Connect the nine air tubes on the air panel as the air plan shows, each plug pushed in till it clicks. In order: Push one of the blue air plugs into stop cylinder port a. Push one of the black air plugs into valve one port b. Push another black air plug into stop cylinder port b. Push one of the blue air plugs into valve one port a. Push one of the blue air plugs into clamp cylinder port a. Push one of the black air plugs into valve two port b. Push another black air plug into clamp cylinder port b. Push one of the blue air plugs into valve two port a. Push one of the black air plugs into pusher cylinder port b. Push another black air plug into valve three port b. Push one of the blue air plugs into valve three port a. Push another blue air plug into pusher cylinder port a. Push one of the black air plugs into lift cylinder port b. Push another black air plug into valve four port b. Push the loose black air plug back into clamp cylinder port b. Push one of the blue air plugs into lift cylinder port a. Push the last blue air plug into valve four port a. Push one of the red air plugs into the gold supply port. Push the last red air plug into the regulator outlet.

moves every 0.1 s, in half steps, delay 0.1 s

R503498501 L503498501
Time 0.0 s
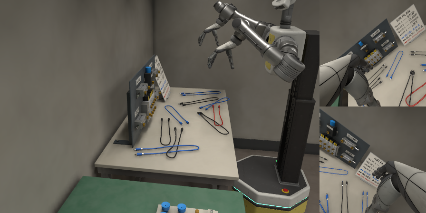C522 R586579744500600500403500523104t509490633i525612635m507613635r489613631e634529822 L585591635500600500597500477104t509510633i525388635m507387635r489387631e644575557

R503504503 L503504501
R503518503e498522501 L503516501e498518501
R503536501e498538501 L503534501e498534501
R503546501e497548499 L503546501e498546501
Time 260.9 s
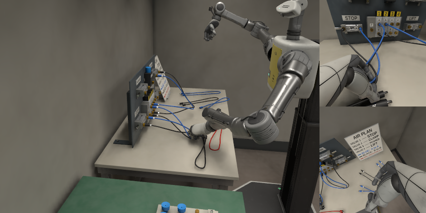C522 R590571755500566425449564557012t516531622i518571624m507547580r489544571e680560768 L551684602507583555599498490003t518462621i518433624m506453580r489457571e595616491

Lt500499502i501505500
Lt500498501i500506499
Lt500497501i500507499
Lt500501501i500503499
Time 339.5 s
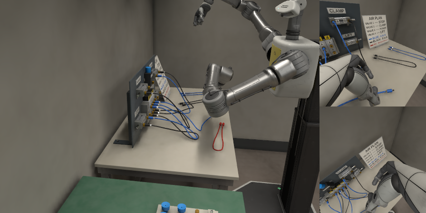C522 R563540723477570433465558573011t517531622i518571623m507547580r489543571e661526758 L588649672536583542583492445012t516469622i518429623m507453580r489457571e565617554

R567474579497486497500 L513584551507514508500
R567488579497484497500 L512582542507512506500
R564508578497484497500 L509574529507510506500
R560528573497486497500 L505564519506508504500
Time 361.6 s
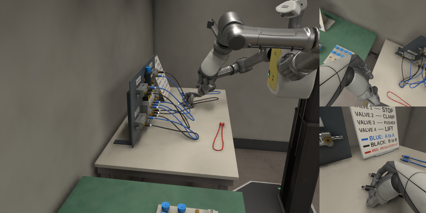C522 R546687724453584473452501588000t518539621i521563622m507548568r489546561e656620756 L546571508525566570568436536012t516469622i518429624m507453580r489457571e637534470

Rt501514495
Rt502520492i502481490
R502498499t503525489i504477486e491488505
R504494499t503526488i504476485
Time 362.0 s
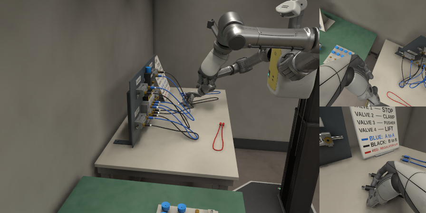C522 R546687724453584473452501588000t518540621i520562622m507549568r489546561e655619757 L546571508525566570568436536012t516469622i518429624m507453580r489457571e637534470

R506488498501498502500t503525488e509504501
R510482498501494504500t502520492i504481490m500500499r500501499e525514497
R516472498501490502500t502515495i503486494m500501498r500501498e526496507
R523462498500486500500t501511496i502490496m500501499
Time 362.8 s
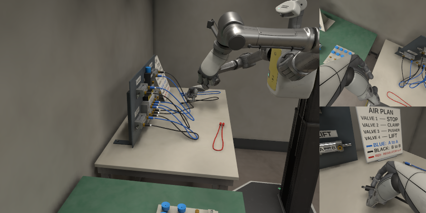C522 R553674722457583466438500579000t518539622i520562623m507549567r489547560e664610762 L546571508525566570568436536012t516469622i518429624m507453580r489457571e637534470

R546454491500508500500t503522490i503480488
R553458488498524501500t503524488i505478486
R557458487498540501500t503527486i505476484
R563460484500550500500t503526486e498526490
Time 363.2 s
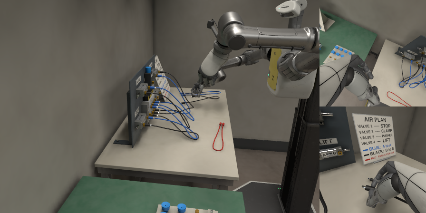C522 R564665720452583472450501587000t518540622i519562622m507549568r489546560e670608763 L546571508525566570568436536012t516469622i518429624m507453580r489457571e637534470

R564460484500556500500t504528486i506475484e481536484
R563460484500558500500t504527486i505475484e457528484
R564460482500560500500t504527486e435524482
R554462479501554497500t504527486e413506486
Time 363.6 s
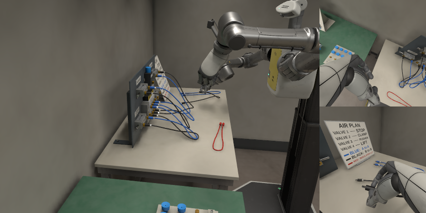C522 R577657718444583493489501599000t518540622i519562622m507549568r489546560e664613761 L546571508525567570568436536012t516469622i518429624m507453580r489457571e637534470

R533474481501538497500t504528486e404472496
R514484480499522498500t504528486e393426505
R509488486499516498500t504528486e380384506
R513484495501516497500t504527486e382368500
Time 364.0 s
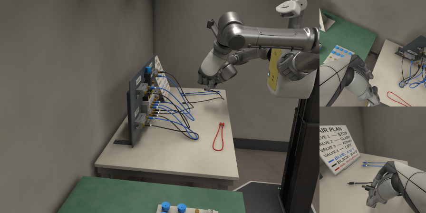C522 R581653714444582504509501600000t518540622i519562622m507549568r489546560e643600761 L546571508525567570568436536012t516469622i518429624m507453580r489457571e637534470

R515482501501518497500t504527486e401388487
R516484496500518496500t504527486e417418479
R515484494500518496500t504527486e425434471
R517478483499524496500t504527486e406424451
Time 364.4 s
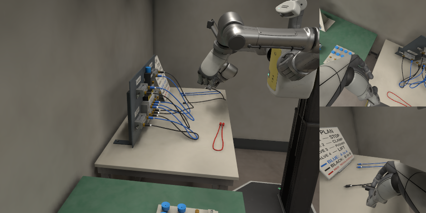C522 R585650713445583511520501598000t518540622i519562622m507549568r489546560e625581758 L546572508525567570568436536012t516469622i518429624m507453580r489457571e637534470

R523464470499538498500t504527486e379410426
R525452458501548497500t504527486e380416411
R526442449501556497500t504527486e402434412
R527438447501558497500t504527486e424448420
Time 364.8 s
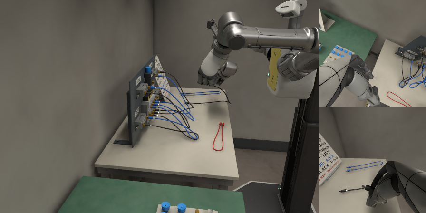C522 R590641706451583527549501587000t518540622i519562622m507549568r489546560e603565742 L546572508525566570568436536012t516469622i518429624m507453580r489457571e637534470

R529438448501558497500t504527486e442448434
R524446456499550498500t504527486e461450444
R514468475500528500500t504527486
R503488492500510500500t504527486
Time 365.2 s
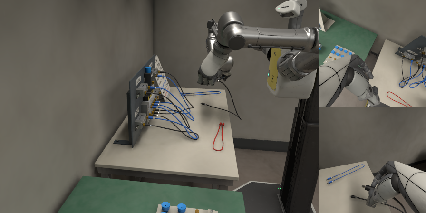C522 R595630697463583541575501567000t518540622i519562622m507549568r489546560e595556732 L546572508525566570568436536012t516469622i518429624m507453580r489457571e637534470

Rt503527487
Rt503522490i504480488m500500499
R503500501t502516493i503485492m500501498r500501499
Rt502512495i502489495m500501499
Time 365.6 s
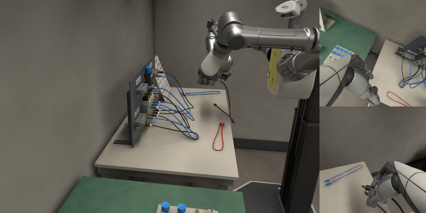C522 R595630697463583542575500566000t518539622i520562622m507549567r489547560e594556732 L546571508525566570568436536012t516469622i518429624m507453580r489457571e637534470

R504500500
Rt502513495m500500501
R503500503
hold
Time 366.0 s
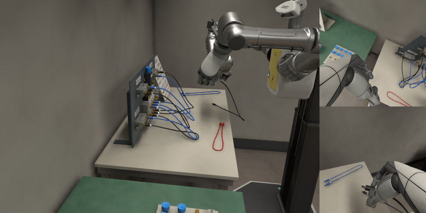C522 R595630697463583542575500566000t518539622i519562623m507549567r489547559e594556732 L546572508525566570568436536012t516469622i518429624m507453580r489457571e637534470

Rt502513495i502488494r500499501
R503500501
hold
R503482497500506500500e498474494
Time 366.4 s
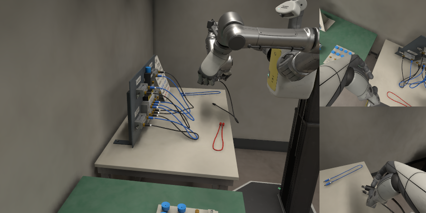C522 R595631697463583542575500566000t518539622i520562623m507549567r489546560e594557732 L546572508525566570568436536012t516469622i518429624m507453580r489457571e637534470

R501452487498514501500e499436481
R489434487497512503500t502514494i502487493m500499501e508406477
R470436499493500505500e525396486
R447452514490488508500e537400496
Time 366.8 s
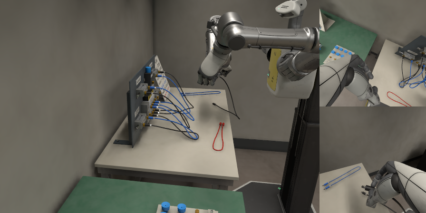C522 R592620695464583542578503562000t518539622i520562623m507549568r489546560e596540728 L546572508525566570568436536012t516469622i518429624m507453580r489457571e638534470

R428478524487480509500t502513495i501488494e540412498
R417504530485476512500t502516494i502485493e534444504
R411526530484474513500t503519492i503483490e524486518
R411542530484472513500t503521490i504480488e518516530
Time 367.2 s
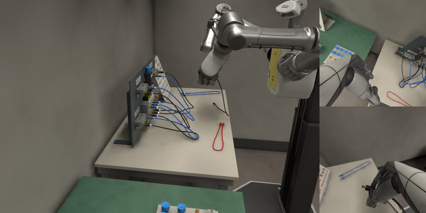C522 R574620700452584527567516572000t518539622i519562623m507548568r489546560e604528730 L546571508525566570568436536012t516469622i518429624m507453580r489457571e637534470

R413552529484472513500t504524488i505478486e516540541
R415556529481472512500t504526487i503476484e515550544
R416560528481472512500t504528486i504475484
R418562527480472510500t504528486
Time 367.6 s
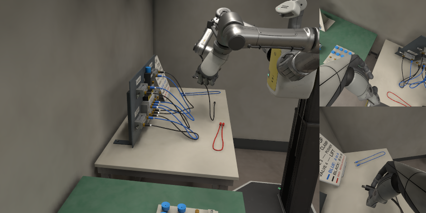C522 R555631705443582506551530581000t518540622i519562622m507548568r489546560e606536738 L546571508525566570568436536012t516469622i518429624m507453580r489457571e638533470

R418562527480472510500t504528486
R416562528480470510500t504527486
R416562528479470508500t504527485i505475483
R416560528479472506500t504527485e499548513
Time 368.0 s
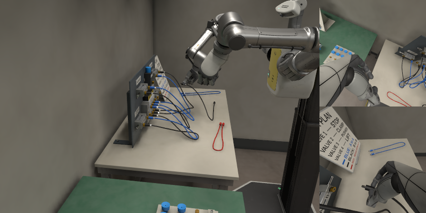C522 R537644709440578483532543584000t518540622i520562623m507548568r489546560e608547743 L546572508525566570568436536012t516469622i518429624m507453580r489457571e638533470

R416556528479474506500t504527486
R421550524481478505500t504527486
R431544520485482506500t504527486
R442534516489488504500t504527486
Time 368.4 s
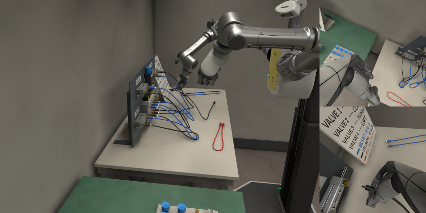C522 R519655713442573464517554582000t518540622i519562623m507548568r489546560e606557744 L546571508525567570568436536012t516469622i518429624m507453580r489457571e638534470

R458524512493494503500t504527486
R472514506t504527486
R484508504t504527486
R493504503498500501500t504525487i505477485
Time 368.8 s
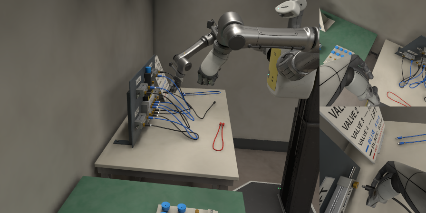C522 R512659714443572460515557581000t518540622i519562623m507548568r489546560e604562743 L546571508525566570568436536012t516469622i518429624m507453580r489457571e638534470

R498502501t503520491i503481490m500501499r500501499
Rt503515494i503486493m500501498
Rt503512495i502489494
Ri500488494m501500500
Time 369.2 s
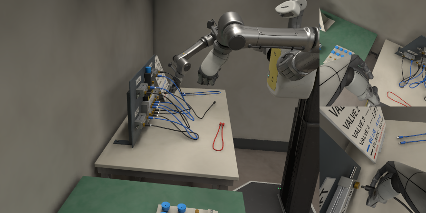C522 R512659714443571459514557581000t518540622i522562623m507549566r489547559e604563743 L546571508525566570568436536012t516469622i518429624m507453580r489457571e638534470

Rm500500501r500500501
hold
R503496501
hold
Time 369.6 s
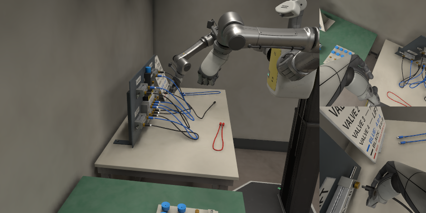C522 R512659714443571459514557581000t518539622i519562623m507549567r489547560e604563743 L546571508525566570568436536012t516469622i518429624m507453580r489457571e638534470

hold
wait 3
R499500503
R496502501
R494504500
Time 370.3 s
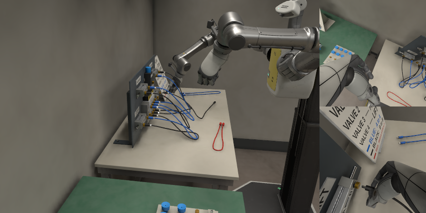C522 R511659715443571459514557581000t518539622i519562623m507549567r489547560e603563742 L546571508525566570568436536012t516469622i518429624m507453580r489457571e638534470

R492502501
R491500504
R493498503
R496498501
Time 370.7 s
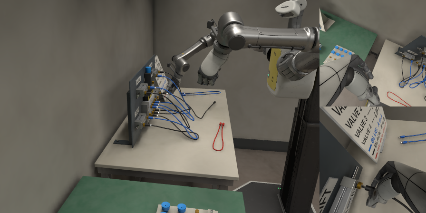C522 R509660715443571459514557581000t518539622i519562623m507549567r489547560e602565741 L546572508525566570568436536012t516469622i518429624m507453580r489457571e638534470

R499498503
R499500503t503515494i503487493r500499500
Rt503518493i503485492
Rt504520491i504482490
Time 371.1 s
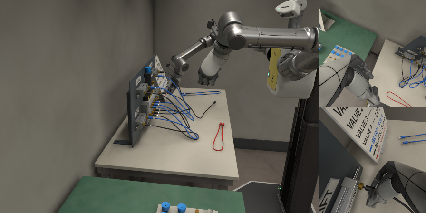C522 R508660715443571459515557581000t518539622i520562623m507549567r489547560e602565741 L546571508525566570568436536012t516469622i518429624m507453580r489457571e638534470

Rt504523489i504479487
Rt504525487i505478486
R501498502t505528486i506475484
Rt505528486
R498496501t505528486
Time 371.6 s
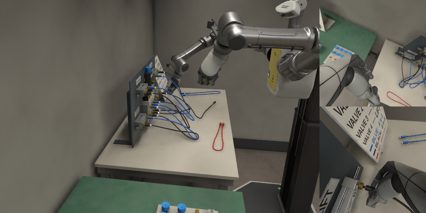C522 R508659715443571459514557581000t518540622i519562623m507549567r489546560e602565741 L546571508525566570568436536012t516469622i518429624m507453580r489457571e638534470

R494494502t505528486m500499500
R491494504t505528486
R486494503t505527486
R484494504t505527485
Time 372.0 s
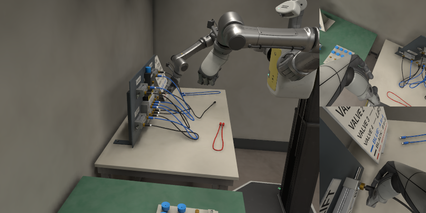C522 R507659715443572459515557581000t518540622i519562623m507548567r489546560e601565741 L547571508525566570568436536012t516469622i518429624m507453580r489457571e638534470

R484494504t505527485
R484496504t505527486
R484496504t503527486
Rt503527486
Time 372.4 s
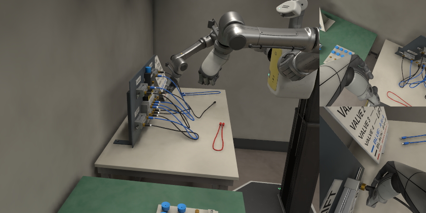C522 R506659715443572459515557581000t518540622i519562623m507548567r489546560e601566740 L547571508525566570568436536012t516469622i518429624m507453580r489457571e637534470

Rt503527486
Rt503527486
Rt503527486
Rt502521490i504480488
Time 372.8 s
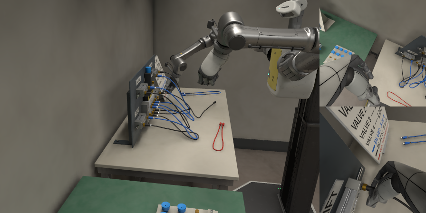C522 R506659715443572460515557581000t518540622i519562623m507548567r489546560e601566740 L547571508525566570568436536012t516469622i518429624m507453580r489457571e637534470

R499496503t500507498i501493497
R503498501t500499500i500500501
R503498501i500501500
R503498501t500499500
